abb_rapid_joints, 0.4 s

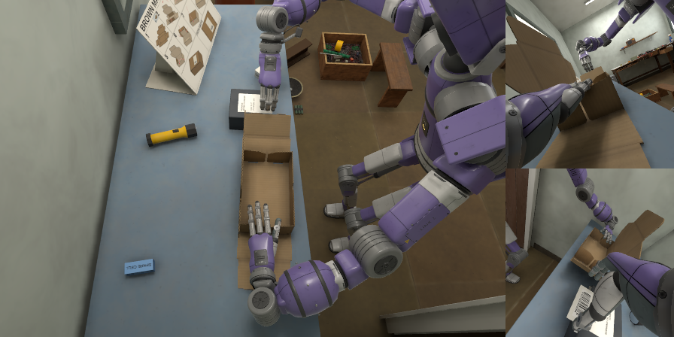R joints 102 57 -79 103 108 -64 -48, 468 -157 126, 0 -2 -100, 6 100 -2, 85, tips 15 -3 125, 21 97 126, 4 97 125, -12 97 122. L joints 66 33 -10 38 97 -105 -95, 494 271 6, -12 -53 -84, -14 84 -52, 30, tips 57 -103 75, 27 -143 97, 4 -153 102, -18 -147 95. Torso joints 425. Base. Camera 576 529 948, -4 -46 -89, -100 3 4
T_ROB_R: MoveAbsJ [101.6,57.5,-78.8,103.0,107.8,-64.5,-47.6], vmax, fine, tool0;
T_ROB_R: g_MoveTo 85.1;
T_ROB_R: Set_thumb [15.0,-3.2,124.5];
T_ROB_R: Set_index [21.2,96.7,125.8];
T_ROB_R: Set_middle [3.7,97.1,125.4];
T_ROB_R: Set_ring [-12.4,97.3,121.9];
T_ROB_L: MoveAbsJ [66.5,32.6,-10.4,38.2,97.2,-105.0,-95.3], vmax, fine, tool0;
T_ROB_L: g_MoveTo 30.1;
T_ROB_L: Set_thumb [56.7,-103.3,74.8];
T_ROB_L: Set_index [26.8,-143.5,96.9];
T_ROB_L: Set_middle [4.4,-153.3,102.0];
T_ROB_L: Set_ring [-17.5,-147.4,94.8];
Set_torso [425.1];
Set_base [0.0,0.0,0.0];

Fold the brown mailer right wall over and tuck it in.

T_ROB_R: MoveAbsJ [102.4,53.3,-81.0,103.4,105.1,-61.8,-43.2], vmax, fine, tool0;
T_ROB_R: g_MoveTo 85.7;
T_ROB_R: Set_thumb [14.9,-3.4,124.5];
T_ROB_R: Set_index [21.2,96.9,125.7];
T_ROB_R: Set_middle [3.7,97.3,125.4];
T_ROB_R: Set_ring [-12.4,97.7,121.9];
T_ROB_L: MoveAbsJ [67.2,32.1,-11.2,35.8,96.3,-104.9,-96.0], vmax, fine, tool0;
T_ROB_L: g_MoveTo 30.5;
T_ROB_L: Set_thumb [57.1,-102.8,75.4];
T_ROB_L: Set_index [26.9,-143.3,96.8];
T_ROB_L: Set_middle [4.4,-153.0,102.0];
T_ROB_L: Set_ring [-19.5,-140.8,101.9];
Set_torso [426.4];
Set_base [0.0,0.1,0.0];
